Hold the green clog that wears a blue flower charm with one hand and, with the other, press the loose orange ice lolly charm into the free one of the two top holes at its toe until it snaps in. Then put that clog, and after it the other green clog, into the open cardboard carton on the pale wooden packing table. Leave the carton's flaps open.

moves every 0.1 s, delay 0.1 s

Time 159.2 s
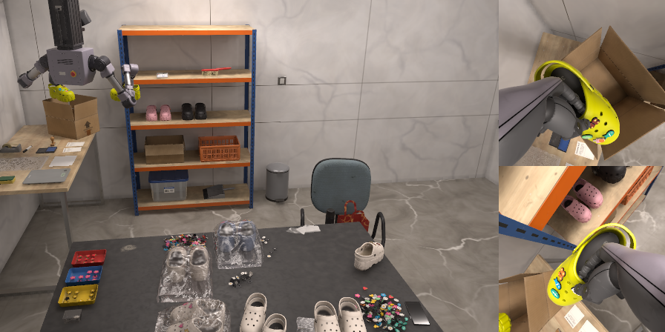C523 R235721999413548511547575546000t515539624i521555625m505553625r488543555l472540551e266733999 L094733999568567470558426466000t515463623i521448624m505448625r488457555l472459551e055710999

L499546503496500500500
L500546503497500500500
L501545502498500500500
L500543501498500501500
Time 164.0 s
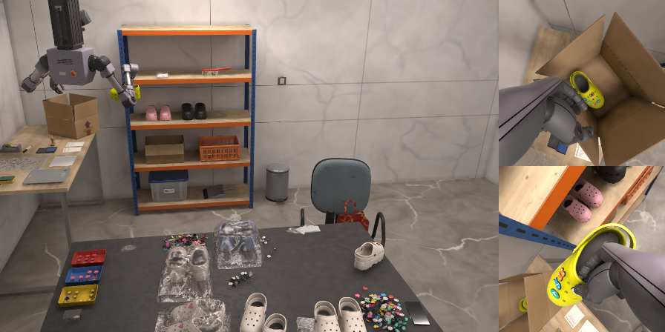C523 R235721999413548511547575546000t515539624i521554625m505552625r488543555l472540551e266733999 L094734999567568470559427466032t515476624i523430626m505430625r489460566l473462559e052707999

L518452501507507495500
L533459504511514491500
L545465505514520488500
R500499500 L551470505515522486500
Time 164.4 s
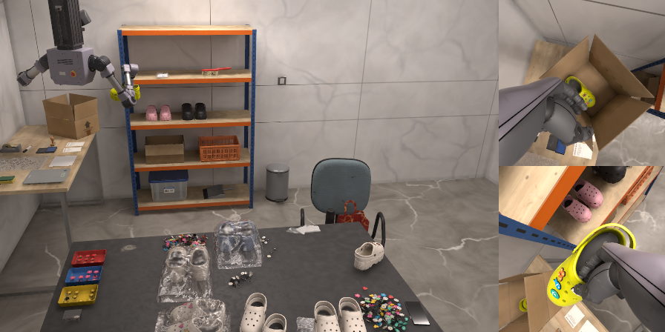C523 R235721999413548511547575546000t515539624i521554625m505552625r488543555l472540551e266733999 L103715999569566469547428449032t515476624i523430626m505430625r489460566l473462559e051702999

R495498500499500502500 L554470503516523486500
R490498499498500505500 L553468501517524487500
R485497499497500508500 L550465498519523488500
R484497498497500509500 L549463496519523488500
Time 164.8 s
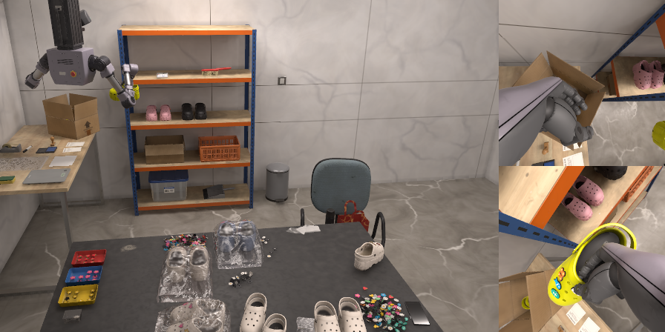C523 R233721999411544510544578545000t515539624i521554625m505552625r488543555l472540551e264734999 L125702999569561461512437423032t515476624i523430626m505430625r489460566l473462559e065711999

R482496498496500509500 L548460493521523488500
R483495498496500509500 L546459491521522489500
R483495497496500509500 L543458487522521490500
R483495497496500509500 L542457485523521490500
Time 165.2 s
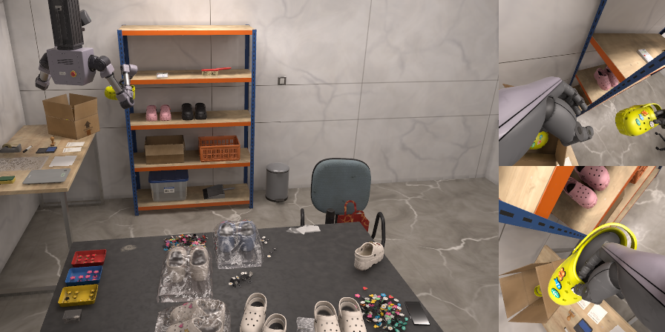C523 R225719999406532509533586540000t515538624i521554625m505552625r488543555l472540551e261735999 L144686999565563457476464410032t515476624i523430626m505430625r489460566l473462559e082714999

R482495497496499509500 L537460483522520491500
R483494497496499508500 L531464483520517492500
R485494497496499507500 L522473487515512494500
R488495497496499506500i498479489m500491495 L513484491509507496500
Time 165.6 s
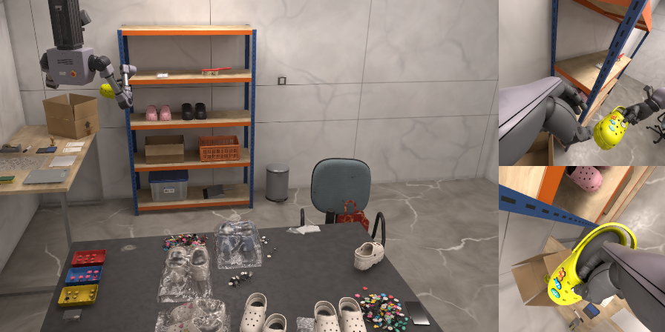C523 R218716999402521506522591535000t515538624i521554625m505552625r488543555l472540551e257737999 L159670999562568461450496414032t515476624i523430626m505430625r489460566l473462559e097713999

R493497498 L506493496504504498500
R498499500499500502500 L502498499
R500499500
hold
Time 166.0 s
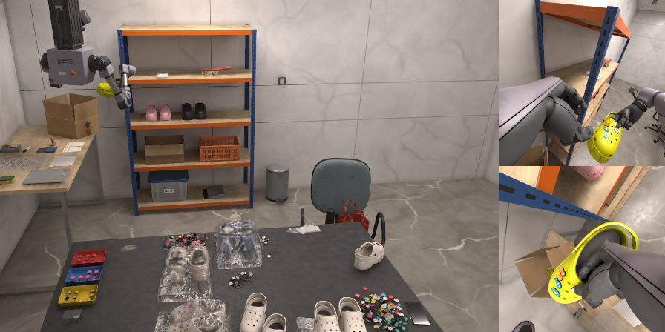C523 R215715999402517505517593532000t515538624i521554625m505552625r488543555l472540551e256737999 L161667999561569462445502416032t515476624i523430626m505430625r489460566l473462559e099712999

hold
hold
hold
R500500501
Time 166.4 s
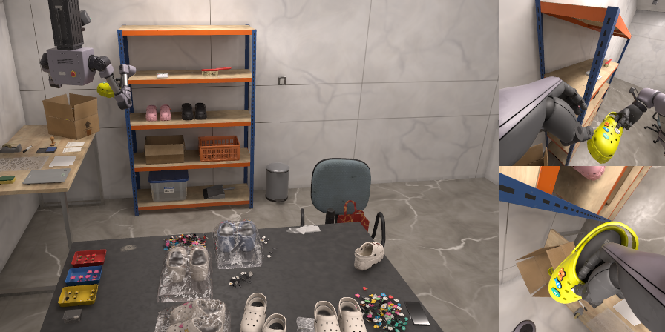C523 R215715999402517505517593532000t515538624i521554625m505552625r488543555l472540551e257737999 L161667999561569461446502416032t515476624i523430626m505430625r489460566l473462559e099712999

R499500501
hold
hold
hold
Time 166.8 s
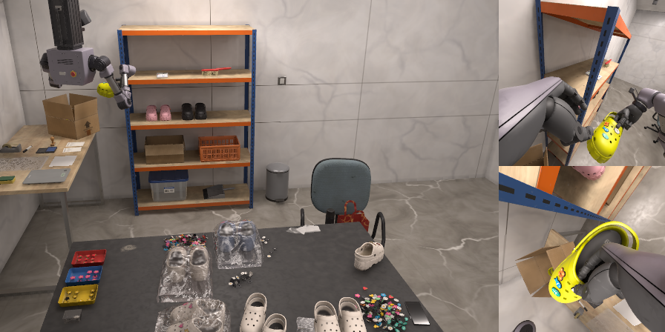C523 R215715999402517505517593532000t515538624i521554625m505552625r488543555l472540551e256737999 L161667999561569461446502416032t515476624i523430626m505430625r489460566l473462559e099712999

hold
B499502506
B499505517
B498509531
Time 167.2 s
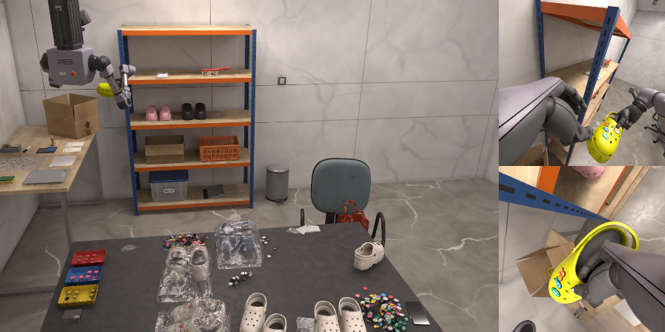C523 R214715999401517504517593532000t515538624i521554625m505552625r488543555l472540551e255737999 L159667999562569462446502416032t515476624i523430626m505430625r489460566l473462559e096712999

B496513543
B495517554
B494520563
B493522570
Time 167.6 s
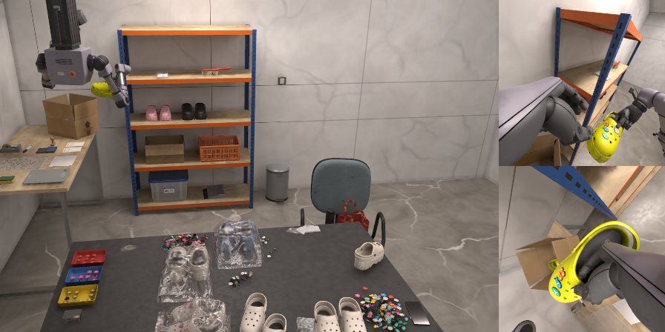C523 R196715999402517491513593534000t515538624i521554625m505552625r488543555l472540551e244737999 L139667999566569471458502409032t515476624i523430626m505430625r489460566l473462559e078712999

B492523576
B492524579
B492525582
B492525580
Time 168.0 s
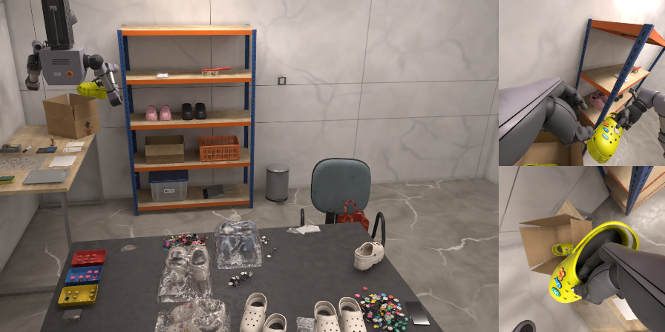C523 R168715999405517472506593536000t515538624i521553625m505552625r488543555l472540551e231737999 L111667999571569484476502403032t515476624i523430626m505430625r489460566l473462559e060712999

B492523576
B493522572
B494520564
B495517555
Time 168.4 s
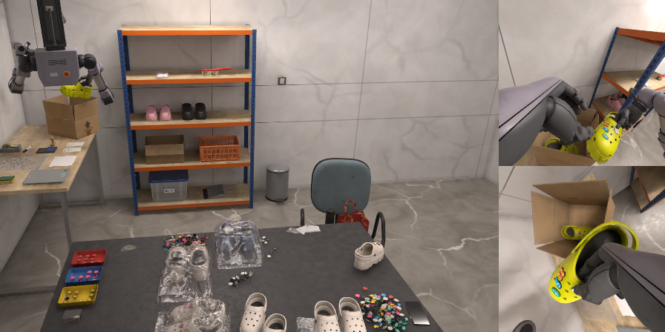C523 R133715999415517450497593536000t515538624i521554625m505552625r488543555l472540551e206737999 L078667999573569502501502400032t515476624i523430626m505430625r489460566l473462559e037712999

B495513544
B497510534
B498506521
hold
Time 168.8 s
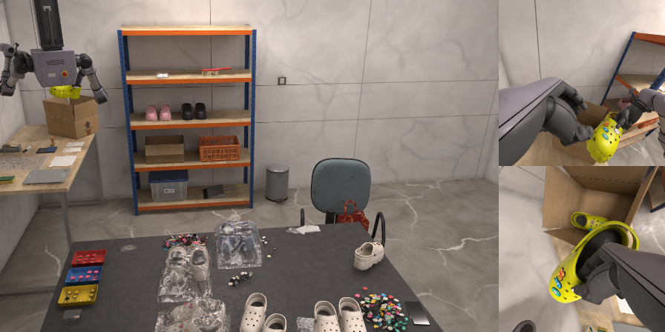C523 R117715999422517440493593535000t515538624i521554625m505552625r488543555l472540551e196737999 L064667999572569510513502401032t515476624i523430626m505430625r489460566l473462559e031712999

hold
hold
Rt502523490
hold
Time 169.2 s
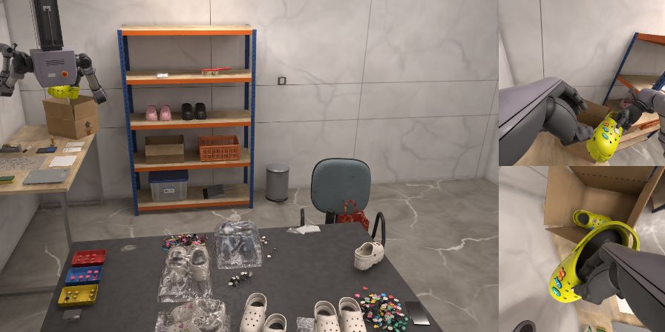C523 R116715999422517440493593535000t515538624i521553625m505552625r488543555l472540551e196737999 L063667999572569511513502401032t515476624i523430626m505430625r489460566l473462559e031712999

hold
R498500506500503500500
R496501514500506500500
R493501526499512499500
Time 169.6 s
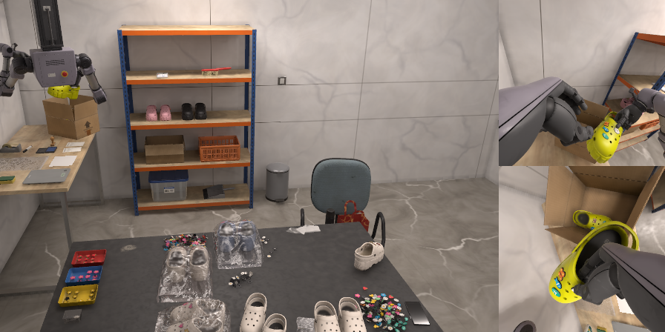C523 R116715999420517442494593535000t515538624i521553625m505552625r488543555l472540551e195737999 L063667999572569511513502401032t515476624i523430626m505430625r489460566l473462559e031712999

R490502537498518498500
R488503545498522498500
R489505549497525498500
R490505551497527497500
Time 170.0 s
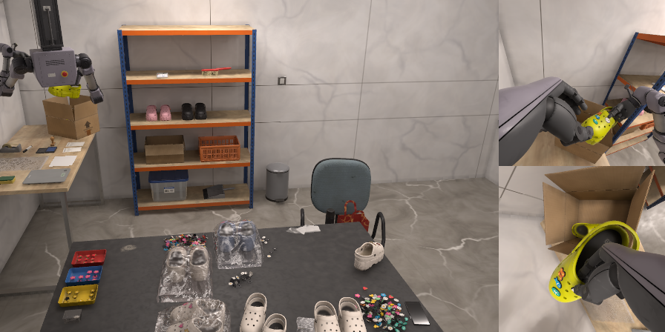C523 R111717999409517463504594533000t515538624i521553625m505552625r488543555l472540551e185737999 L063667999572569511513502401032t515476624i523430626m505430625r489460566l473462559e031712999

R491505550497527496500
R492505547496527496500
R493506545496527495500
R494506543496528494500
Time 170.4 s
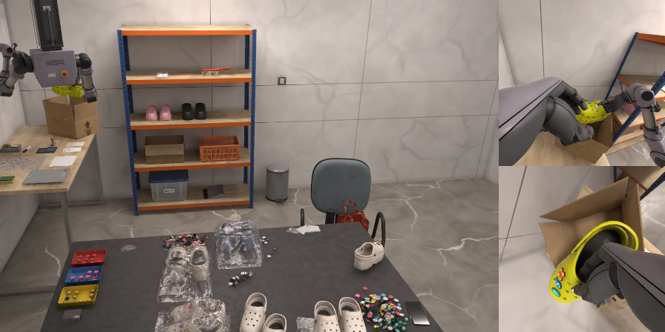C523 R108719999402520493518595525000t515538624i521553625m505552625r488543555l472540551e174736999 L063667999572569511513502401032t515476624i523430626m505430625r489460566l473462559e031712999

R494504539497527494500
R494502534497527493500
R494500528497525492500
R494499519498520494500
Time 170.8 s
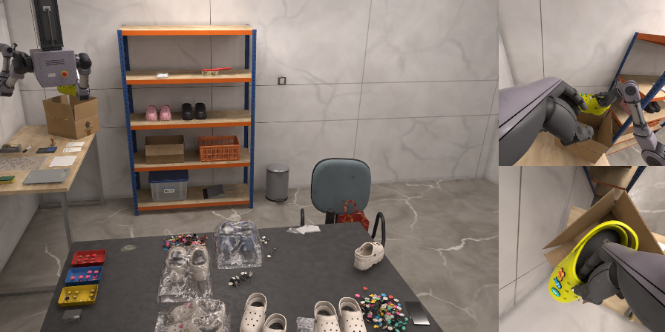C523 R106721999408529528533594510000t515538624i521553625m505552625r488543555l472540551e158732999 L063667999572569511513502401032t515476624i523430626m505430625r489460566l473462559e031712999

R496498512500513496500
R499499505500506497500
hold
hold
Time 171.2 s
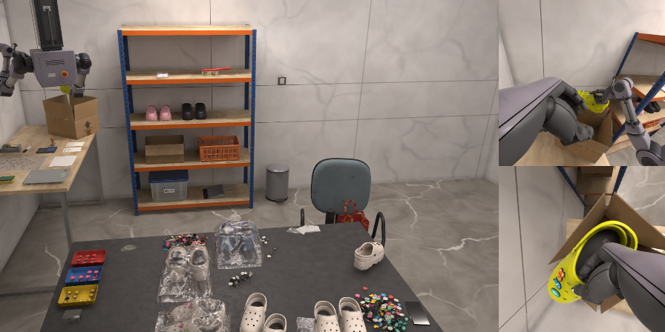C523 R105721999418536545540592501000t515538624i521553625m505552625r488543555l472540551e148728999 L063667999572569511513502401032t515476624i523430626m505430625r489460566l473462559e031712999

hold
R501504502499501498500
R501511503498501497500
R500524503497501496500
